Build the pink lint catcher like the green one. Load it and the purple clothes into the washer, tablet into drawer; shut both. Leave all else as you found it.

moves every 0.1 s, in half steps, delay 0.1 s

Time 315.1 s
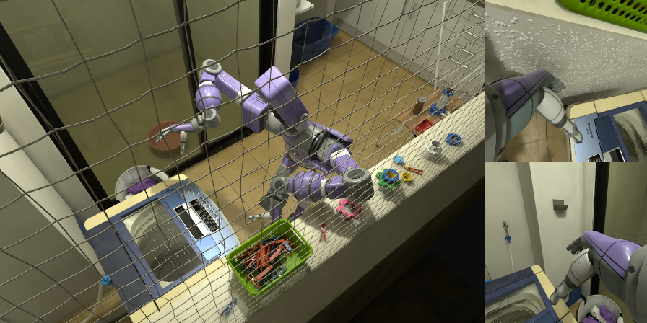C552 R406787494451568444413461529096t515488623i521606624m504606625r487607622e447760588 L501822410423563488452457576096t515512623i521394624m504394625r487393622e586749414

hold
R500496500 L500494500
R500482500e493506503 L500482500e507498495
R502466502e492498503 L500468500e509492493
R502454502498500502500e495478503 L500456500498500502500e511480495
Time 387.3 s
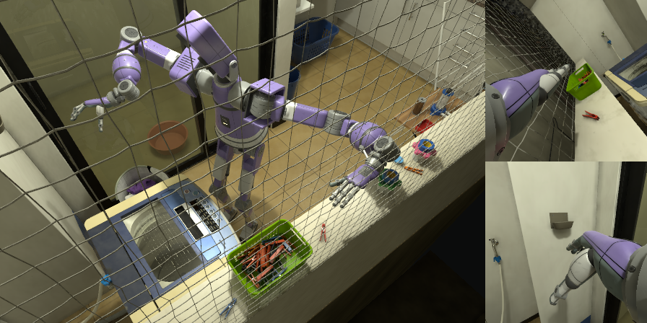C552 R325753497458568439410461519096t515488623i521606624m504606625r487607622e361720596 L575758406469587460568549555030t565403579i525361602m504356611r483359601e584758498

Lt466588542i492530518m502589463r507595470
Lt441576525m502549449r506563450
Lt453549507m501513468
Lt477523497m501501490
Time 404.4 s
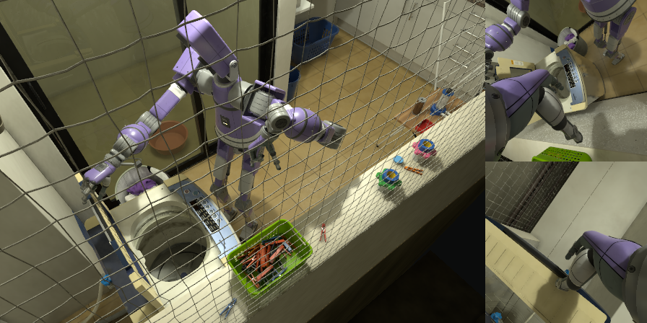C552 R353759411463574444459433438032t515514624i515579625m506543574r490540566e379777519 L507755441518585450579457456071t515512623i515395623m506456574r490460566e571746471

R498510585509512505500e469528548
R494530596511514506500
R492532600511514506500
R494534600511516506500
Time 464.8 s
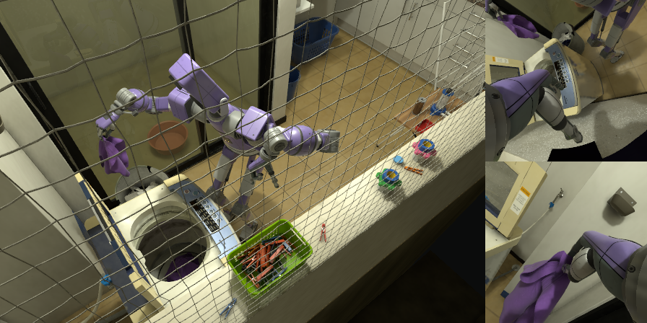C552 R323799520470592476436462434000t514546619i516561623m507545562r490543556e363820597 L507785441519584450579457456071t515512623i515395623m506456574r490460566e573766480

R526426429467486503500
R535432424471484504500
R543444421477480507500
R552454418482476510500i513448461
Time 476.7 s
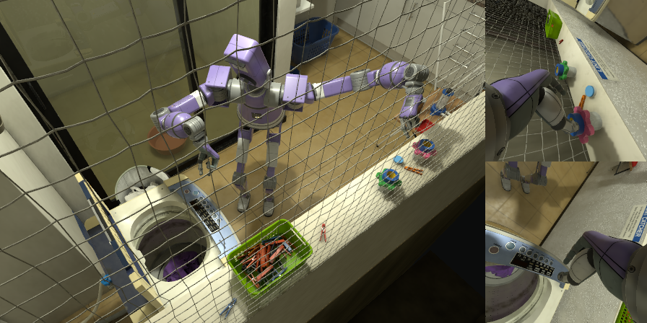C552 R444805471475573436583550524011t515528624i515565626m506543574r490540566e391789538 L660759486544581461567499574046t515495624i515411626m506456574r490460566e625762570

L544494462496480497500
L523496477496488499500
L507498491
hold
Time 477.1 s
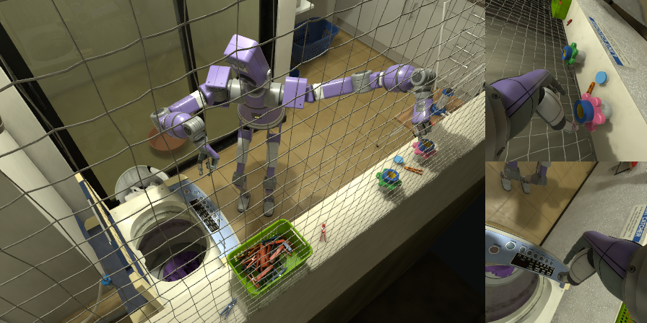C552 R444805471475573436583550524011t515528624i515565626m506543574r490540566e391789538 L669758480549580465558500582046t515495624i515411626m506456574r490460566e624758563

hold
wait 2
L500500498
L498500498
L498500498
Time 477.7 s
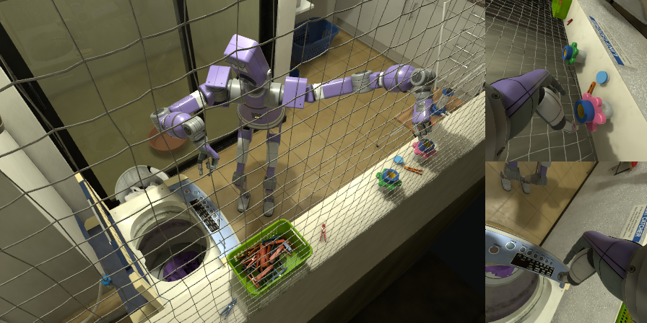C552 R444805471475573436583550524011t515528624i515565626m506543574r490540566e391789538 L669758480549580465558500582046t515495624i515411626m506456574r490460566e624758563

hold
hold
L507514495
L514530488
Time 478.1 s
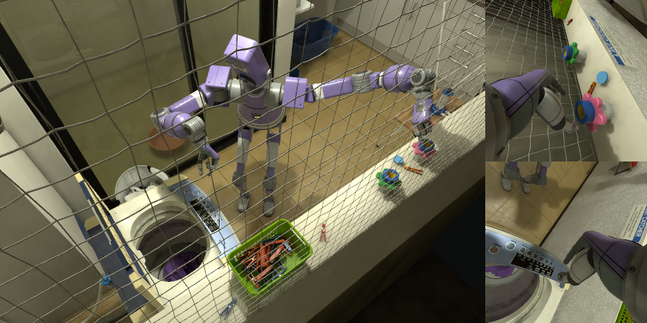C552 R444805471475573436583550524011t515528624i515565626m506543574r490540566e391789538 L669758480549580465558500582046t515495624i515411626m506456574r490460566e624758563

L514538486
L512534490
L509532493
L509530495
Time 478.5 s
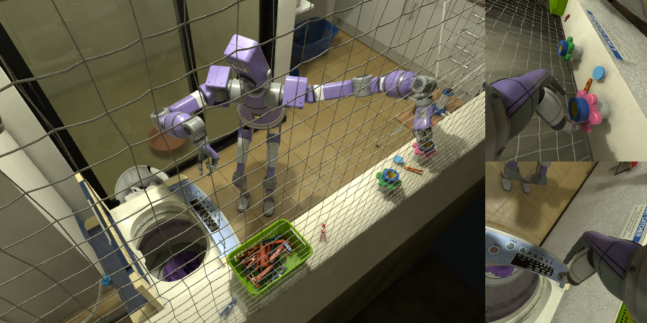C552 R444805471475573436583550524011t515528624i515565626m506543574r490540566e391789538 L671765477549580465558500582046t515495624i515411626m506456574r490460566e626762561

L507530495
L505526495
L503514496
hold
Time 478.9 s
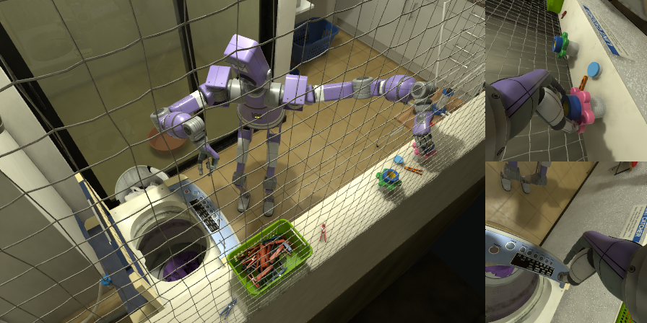C552 R444805471475573436583550524011t515528624i515565626m506543574r490540566e391789538 L673771476549580465558500582046t515495624i515411626m506456574r490460566e626766562

hold
Lt500496500i500502500
Lt500494500i500504500
Li500504500
Lt500495500i500504500
Lt500496500i500504500
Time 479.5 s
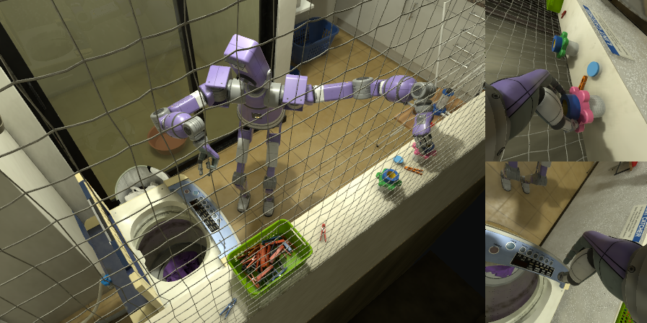C552 R444805471475573436583550524011t515528624i515565626m506543574r490540566e391789538 L673771476549580465558500582040t515490624i515415626m506456574r490460566e626766561

Lt500496500i500504500
Lt500497500i500505500
Lt500497500i500505500
Lt500497500
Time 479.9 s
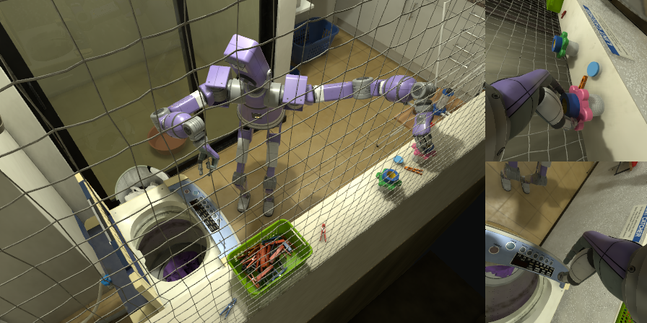C552 R444805471475573436583550524011t515528624i515565626m506543574r490540566e391789538 L673771476549580465558500582034t515487624i515419626m506456574r490460566e626766561

Lt501487499i501512499m500500497r500500497
Lt501478496i502520496
Lt502477496i503522496m500500497r500500497
Lt502475495i503524495m500500497r500500497
Lm500500497r500500497
Lm500500497r500500497
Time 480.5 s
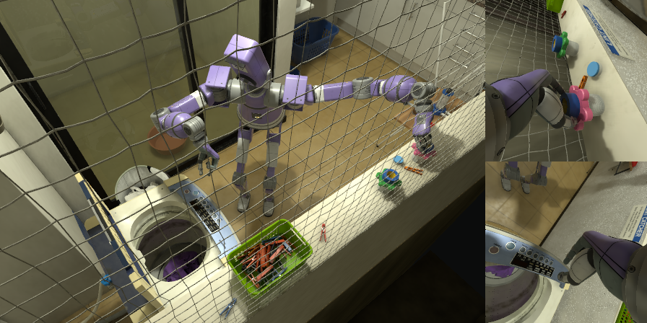C552 R444805471475573436583550524011t515528624i515565626m506543574r490540566e391789538 L673771476549580465558500582031t515485624i516421626m506456571r490460562e626766561

Lm500500497r500500497
hold
Lm500500497r500499497
hold
L500502502t502476495m500500497
L502502502m500499498r500499499
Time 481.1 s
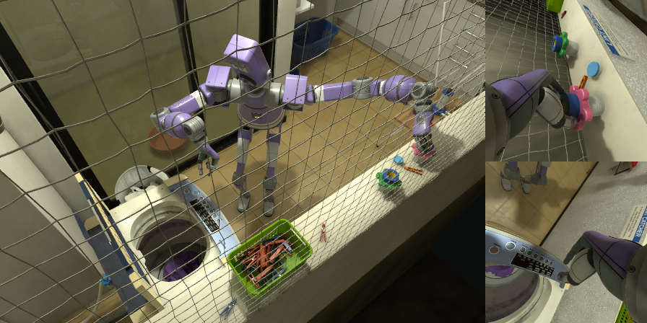C552 R444805471475573436583550524011t515528624i515565626m506543574r490540566e391789538 L673771476549580465558500582031t515485624i516421625m506456565r490459557e626766561

hold
hold
Lr500499500
hold
L500490500
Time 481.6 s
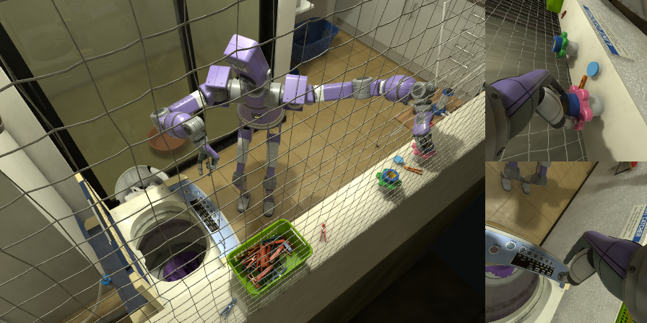C552 R444805471475573436583550524011t515528624i515565626m506543574r490540566e391789538 L673771477549580465558500582031t515485624i516421625m506455563r490458556e626766562

L502474500
L500462500
L500458500
L498468500
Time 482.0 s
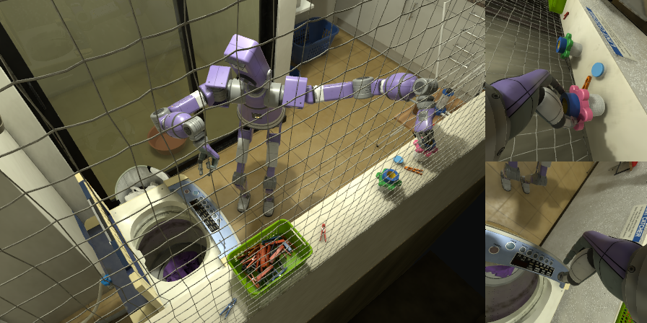C552 R444805471475573436583550524011t515528624i515565626m506543574r490540566e391789538 L673765477549580465558500582032t515485624i516421626m506455563r490457556e626764559

L500484500
hold
hold
hold
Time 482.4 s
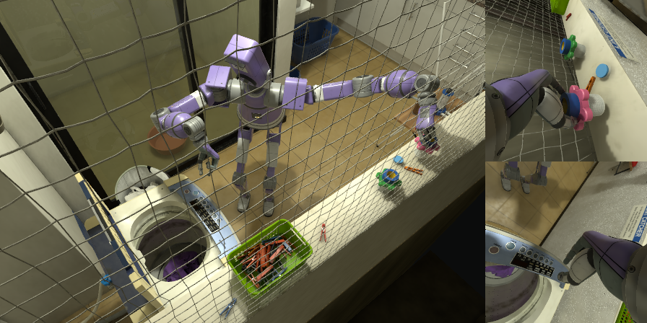C552 R444805471475573436583550524011t515528624i515565626m506543574r490540566e391789538 L673762477549580465558500582031t515485624i516421626m506455563r490457556e625760558

L490482501502504500500
L475466503502508500500
L443474506504518499500
L414496508505530497500e511522522
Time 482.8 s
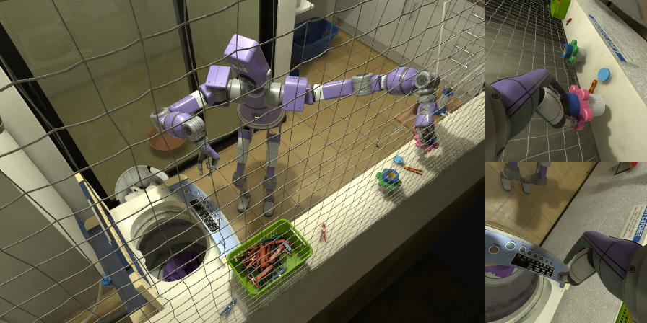C552 R444805471475573436583550524011t515528624i515565626m506543574r490540566e391789538 L669758477548580464561499579032t515485624i516421626m506455563r490457556e624757557

L398508508507536497500e511532526
L392510509508538497500
L389512513508538497500
L389516515506540499500
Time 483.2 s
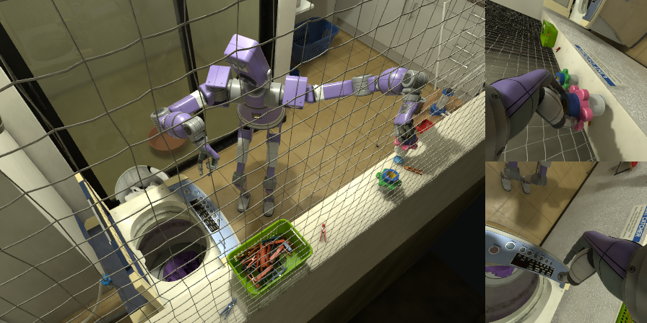C552 R444805471475573436583550524011t515528624i515565626m506543574r490540566e391789538 L648759478540581457579494561031t515485624i516421626m506455563r490457556e626762562

L390520519506540501500
L396524524506538501500e503512523
L399530528504538503500
L400536532501540504500
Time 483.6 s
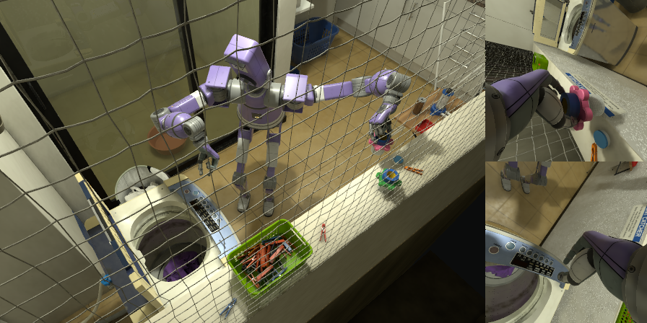C552 R444805471475573436583550524011t515528624i515565626m506543574r490540566e391789538 L625764482528582450592491537032t515485624i516421626m506455563r490457556e627767565

L404540537501540506500
L408544539501538506500
L411548542501538508500
L411550546499538508500
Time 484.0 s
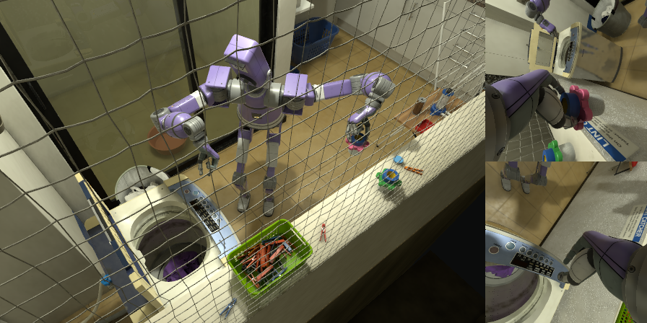C552 R444805471475573436583550524011t515528624i515565626m506543574r490540566e391789538 L604772489511583445599494511032t515485624i516421626m506455563r490457556e627770573

L415550545499538508500
L419548543499536508500
L432540535499530508500t503476495i501524495
L452528526499520506500
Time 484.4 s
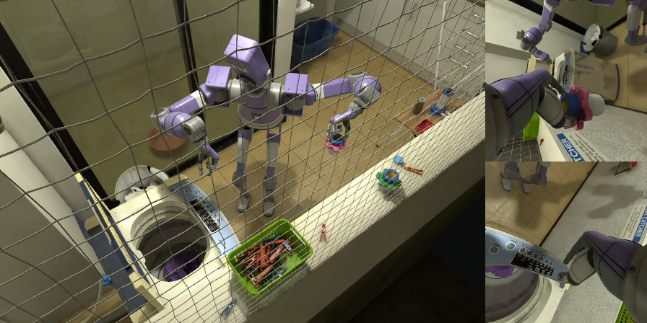C552 R444805471475573436583550524011t515528624i515565626m506543574r490540566e391789538 L586782497493582443599498485032t515485624i516421626m506455563r490457556e626774580

L474516512502512502500
hold
hold
hold
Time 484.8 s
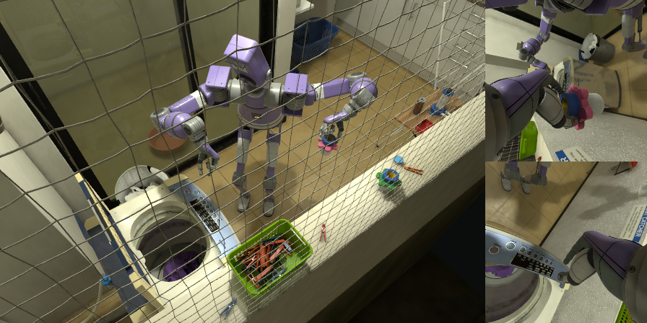C552 R444805471475573436583550524011t515528624i515565626m506543574r490540566e391789538 L581785500487582444597500478032t517485624i514421625m506455563r490457556e626775582

B501500499
Lt500476495 B504501489
B509502472
L498500498 B514503457
B515504455
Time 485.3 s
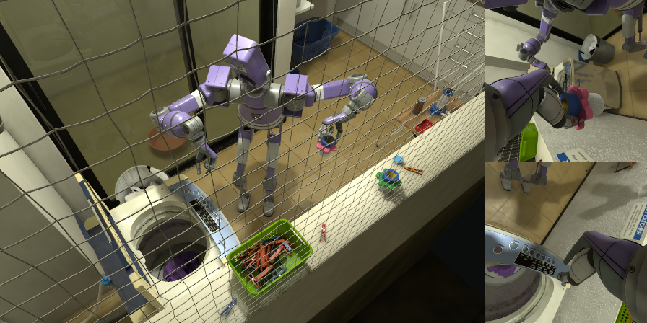C552 R440805472473573437584550521011t515528624i515565626m506543574r490540566e390789540 L578785496485582445597500474032t517485624i514421625m506455563r490457556e626775576

B511503466
Lt499476495i504524495
B501500497
hold
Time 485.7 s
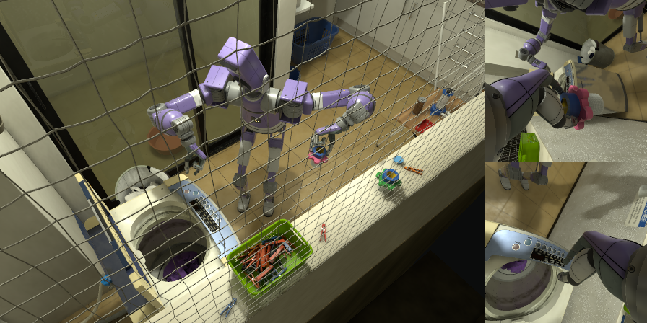C552 R429805473467573440586550513011t515528624i515565626m506543574r490540566e385789547 L568785483480582447594500465032t516485624i514421625m506455563r490457556e624775559

B500500498
B501500497
B502501495
B502501494
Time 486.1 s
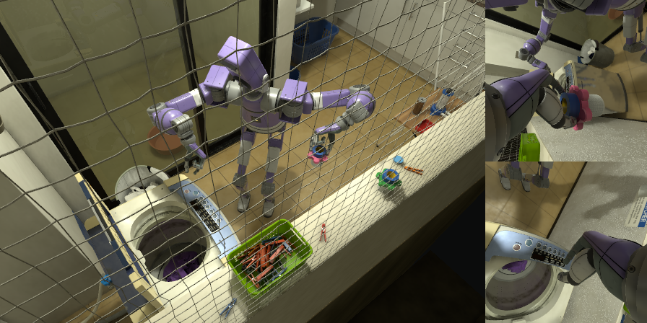C552 R429805473467573440586550513011t515528624i515565626m506543574r490540566e385789547 L568785484480582447594500465031t515485624i516421625m506455563r490457556e624775559

B502501493
B503501492
B503501491
B503501490
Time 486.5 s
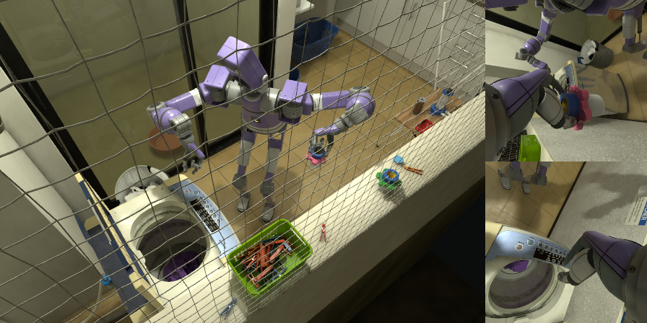C552 R427805474466573440586550511011t515528624i515565626m506543574r490540566e385789549 L566785482479582447593500463031t515485624i516421625m506455563r490457556e623775555

B504501489
B504501488
B504501488
B504501487
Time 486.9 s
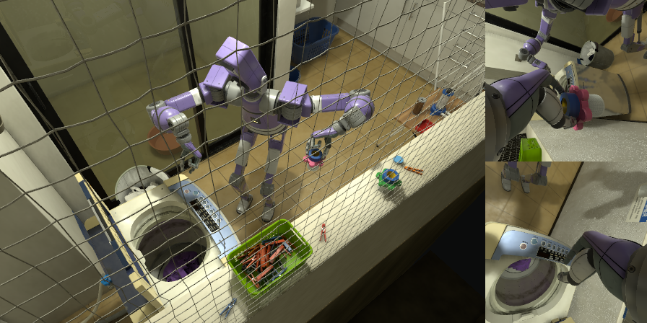C552 R423805475464573442586550508011t515528624i515565626m506543574r490540566e383789551 L563785478477582448592500460031t515485624i516421625m506455563r490457556e622775550

B505501486
Lt503476495 B505501485
B505501485
B505501484
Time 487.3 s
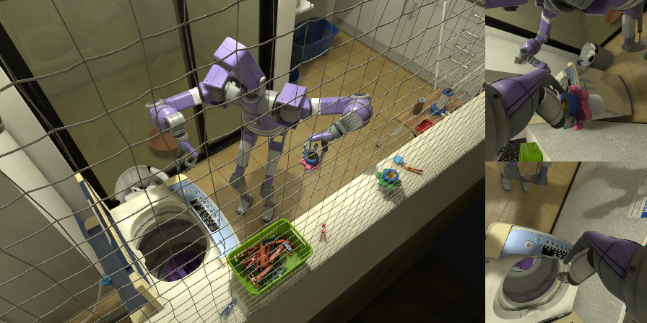C552 R418805477462573443587550505011t515528624i515565626m506543574r490540566e382789554 L558785474475582449590500456031t515485624i516421625m506455563r490457556e621775543

B505502484
B505502484
B506502483
B506501482
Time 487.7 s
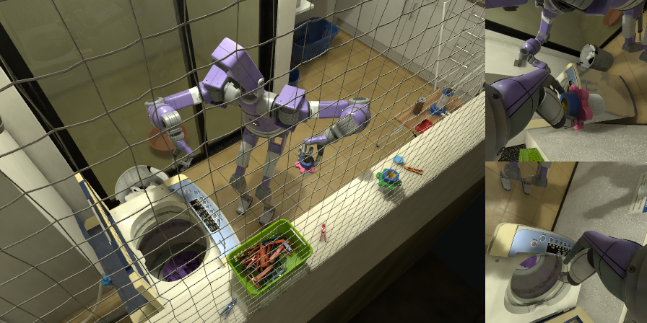C552 R413805479459573445587550501011t515528624i515565626m506543574r490540566e381789557 L553785469473582450588500452032t516485624i516421625m506455563r490457556e618775536

B506501481
B506501482
B506502482
B506502481
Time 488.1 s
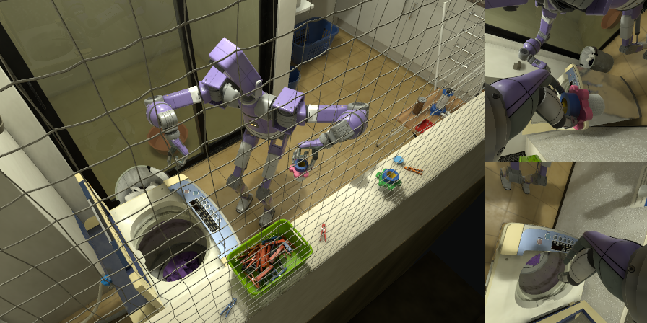C552 R407805481456573447587550496011t515528624i515565626m506543574r490540566e379789562 L546785464470582451585500447032t516485624i516421625m506455563r490457556e615775527

B506502481
B506502482
B506502482
B506501482
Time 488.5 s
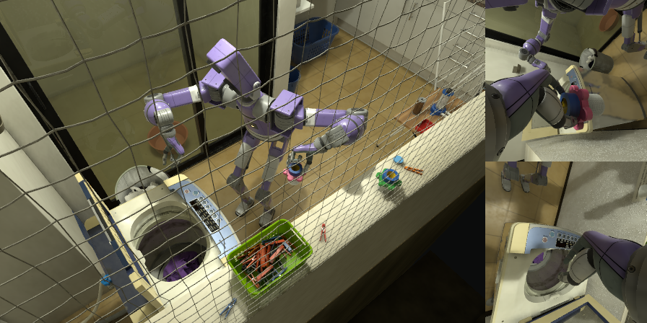C552 R402805484453573450586550491011t515528624i515565626m506543574r490540566e378789566 L539785460467582453582500443032t516485624i516421625m506455563r490457556e612775518

B506501481
B506501482
B506502483
B505502483
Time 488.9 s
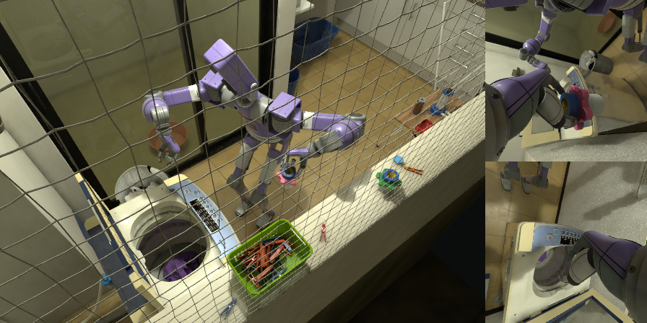C552 R396805487451573452586550487011t515528624i515565626m506543574r490540566e377789570 L532785455465582455579500438032t516485624i516421625m506455563r490457556e608775510

B505502483
B505501484
B505501484
B505501485
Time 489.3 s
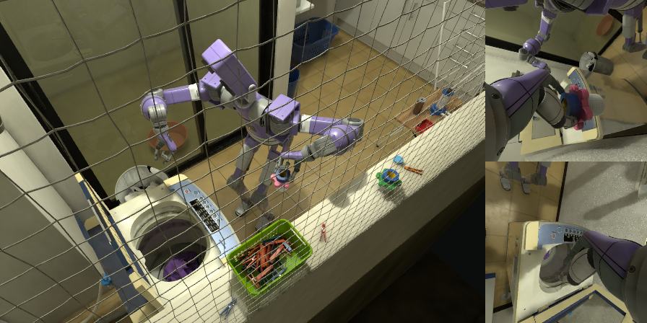C552 R392805490448573455585550482011t515528624i515565626m506543574r490540566e376789574 L526785452463582457576500435032t516485624i516421625m506455563r490457556e604775503

B505501486
B505501486
B504502487
B504502488
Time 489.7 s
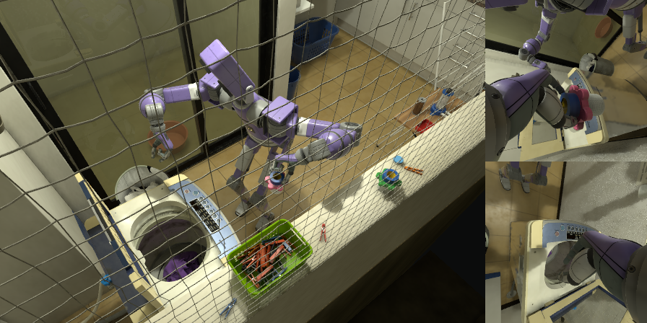C552 R388805493446573457584550479011t515528624i515565626m506543574r490540566e376789578 L520785449461582458573500431032t516485624i516421625m506455563r490457556e600775497

B504501489
B504501489
B503501490
B503501491
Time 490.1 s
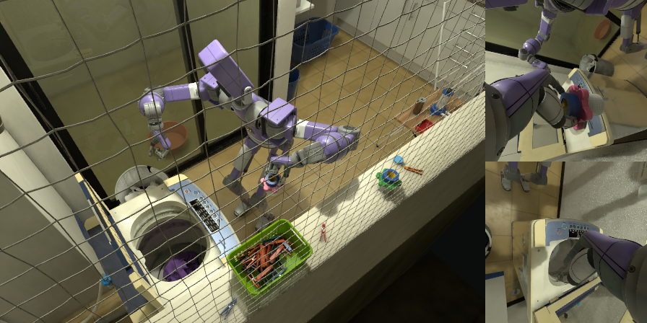C552 R384805495445573459583550476011t515528624i515565626m506543574r490540566e376789581 L515785447459582460570500429032t516485624i516421625m506455563r490457556e597775492

B502500492
B502500493
B502500495
B502501496
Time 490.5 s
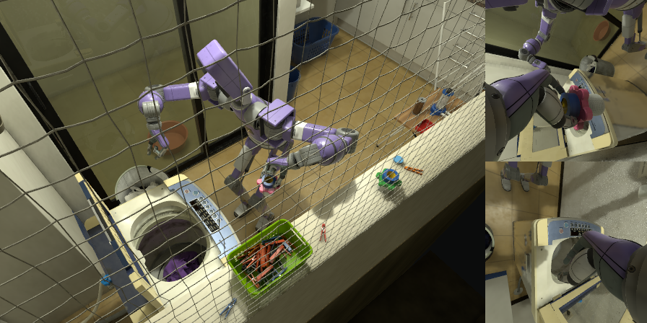C552 R382805497444573460583550474011t515528624i515565626m506543574r490540566e375789583 L512785446458582461569500427032t516485624i516421625m506455563r490457556e595775488

B501501496
hold
B500500498
B501500496
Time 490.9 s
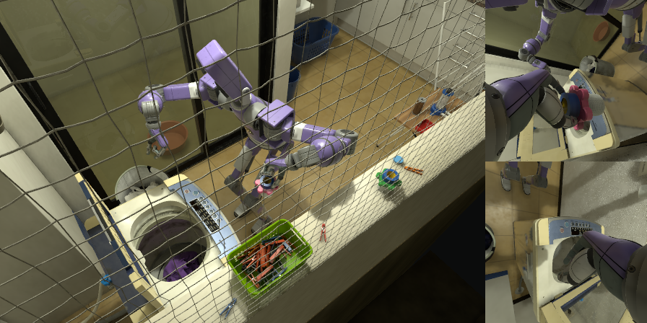C552 R381805498443573461582550473011t515528624i515565626m506543574r490540566e376789583 L510785445458582461568500426032t516485624i516421625m506455563r490457556e594775487

B505501484
B511503468
B515504457
B514503459
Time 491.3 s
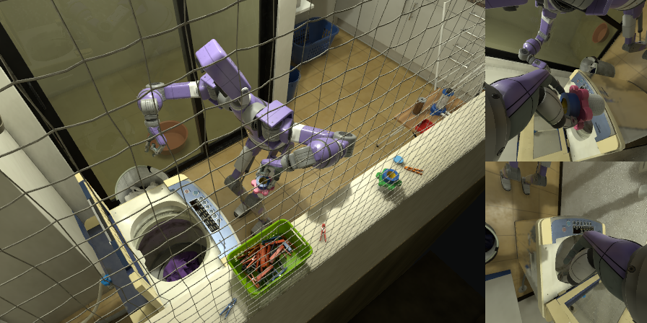C552 R378804502442573464581550469011t515528624i515565626m506543574r490540566e376789587 L504785443456582463564500423032t516485624i516421625m506455563r490457556e589775481

B509502472
hold
L505498505500500502500 B500500499
B500500500
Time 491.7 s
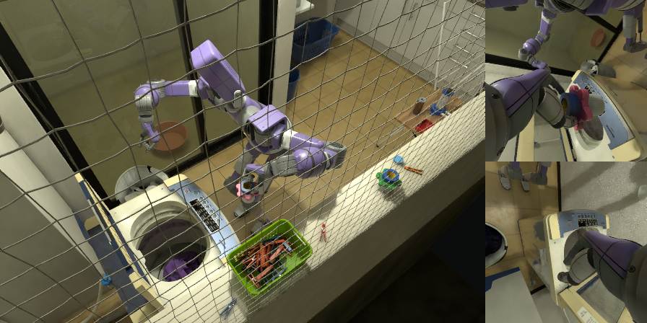C552 R370805509439573469578550462011t515528624i515565626m506543574r490540566e376789594 L491785439453582467557500418032t516485624i516421625m506455563r490457556e579775470

B501500497
B501501496
B502501495
B502501494
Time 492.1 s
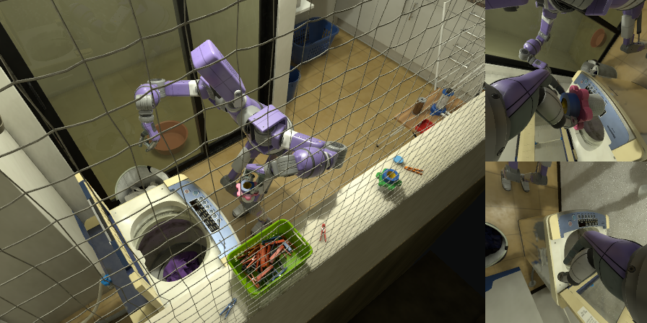C552 R370805509439573469578550462011t515528624i515565626m506543574r490540566e376789595 L490785439453582468557500418032t516485624i516421625m506455563r490457556e579775469

B502500493
B503500492
B503501491
B503501490
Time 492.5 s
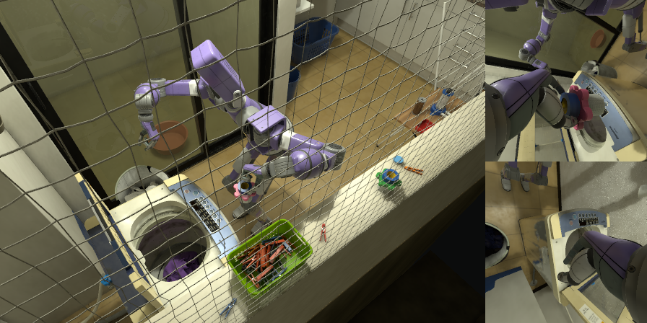C552 R368805511438573470577550460011t515528624i515565626m506543574r490540566e376789596 L488785439452582468555500417032t516485624i516421625m506455563r490457556e577775467

B504501489
B504501488
B504501487
B504501487
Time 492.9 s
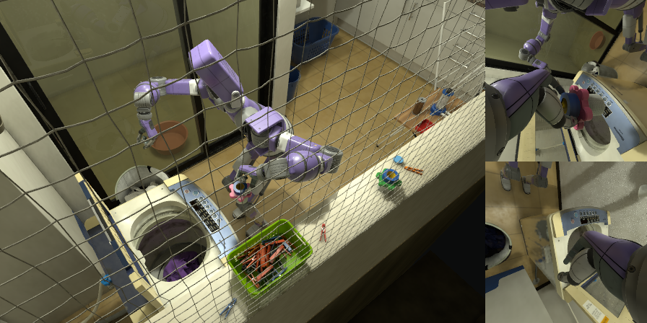C552 R366805514437573472576550458011t515528624i515565626m506543574r490540566e376789599 L483785438451582470553500415032t516485624i516421625m506455563r490457556e573775463

B505501486
B505502485
B505502484
B505501484
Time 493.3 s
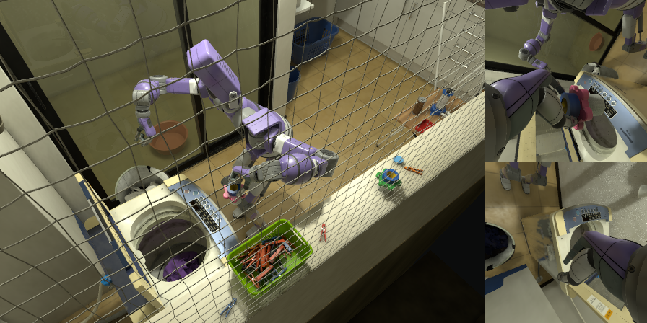C552 R363805518436573475574550455011t515528624i515565626m506543574r490540566e377789602 L477785437450582472549500413032t516485624i516421625m506455563r490457556e568775458

B505501484
B505502483
B506502483
L500500498 B506501483
